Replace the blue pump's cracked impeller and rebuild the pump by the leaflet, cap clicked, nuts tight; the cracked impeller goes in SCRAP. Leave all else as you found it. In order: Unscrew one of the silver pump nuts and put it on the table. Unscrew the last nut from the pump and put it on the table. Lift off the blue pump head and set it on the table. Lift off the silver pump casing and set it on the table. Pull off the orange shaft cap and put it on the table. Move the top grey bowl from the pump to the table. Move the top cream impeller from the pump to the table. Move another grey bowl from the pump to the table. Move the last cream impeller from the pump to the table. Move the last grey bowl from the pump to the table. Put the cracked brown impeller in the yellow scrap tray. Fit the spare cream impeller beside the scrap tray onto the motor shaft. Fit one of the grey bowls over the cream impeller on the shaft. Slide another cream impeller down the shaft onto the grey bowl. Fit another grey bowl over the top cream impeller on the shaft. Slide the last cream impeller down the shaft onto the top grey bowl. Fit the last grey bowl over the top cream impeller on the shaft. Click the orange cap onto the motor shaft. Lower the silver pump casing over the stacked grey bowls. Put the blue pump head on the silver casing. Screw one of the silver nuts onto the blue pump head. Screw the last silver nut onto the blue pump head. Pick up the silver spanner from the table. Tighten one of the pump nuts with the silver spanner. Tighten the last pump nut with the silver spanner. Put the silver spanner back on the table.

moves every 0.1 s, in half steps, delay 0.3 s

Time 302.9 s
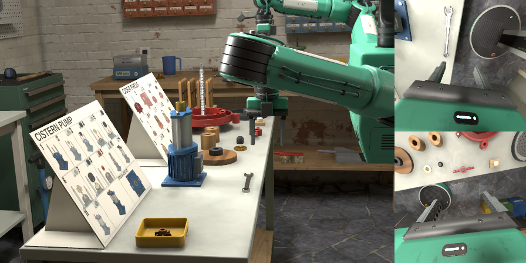C512 R562544781500600500518500598110e653507781 L545590625499600497599500484070e525520537

hold
hold
hold
hold
hold
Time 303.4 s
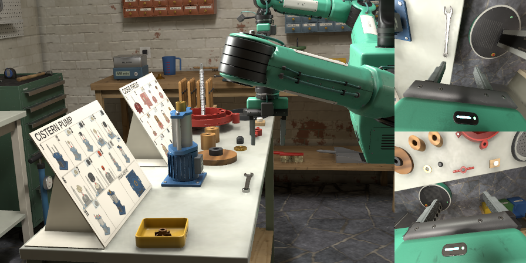C512 R562544781500600500518500598110e653507781 L546590625499600497599500484070e525520537

done
